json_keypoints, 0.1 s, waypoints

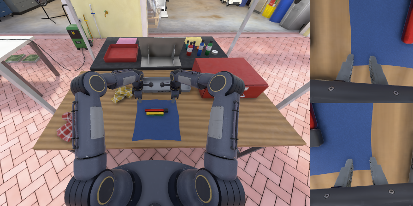R 600 -134 37, 0 0 -100, 100 0 0, 31. L 600 107 37, 0 -1 -100, -100 0 0, 28. Base. Head 0 52. Camera 50 0 693, 62 0 -78, 0 -100 0
{"right": {"points": [600.1, -134.1, 156.7, 575.1, -134.3, 36.7, 625.6, -134.2, 36.8]}, "left": {"points": [599.9, 108.0, 156.6, 575.8, 107.3, 36.6, 624.3, 107.4, 36.6]}, "base": [0.0, 0.0, 0.000], "head": [-0.001, 0.900]}

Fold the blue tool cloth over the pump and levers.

{"right": {"points": [600.7, -134.6, 151.0, 575.0, -134.5, 31.1, 625.5, -134.1, 30.9]}, "left": {"points": [599.7, 107.6, 151.8, 575.7, 107.0, 31.8, 624.2, 107.5, 31.9]}, "base": [0.0, 0.7, 0.000], "head": [0.005, 0.898]}
